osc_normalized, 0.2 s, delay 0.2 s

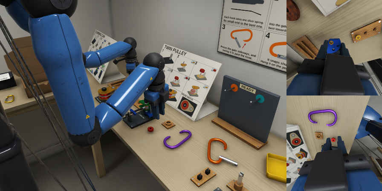R 414 -185 148, 10 1 -99, -98 -15 -10, 23. L 591 236 84, 1 0 -100, -67 -74 0, 41. Base. Camera -83 -731 652, 53 69 -49, 78 -63 -4

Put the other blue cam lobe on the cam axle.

[0.000, 0.000, 0.000, 0.000, 0.000, 0.000, 0.51, -0.057, -0.167, 0.070, 0.005, 0.001, 0.369, 0.31, 0.000, 0.000, 0.000]
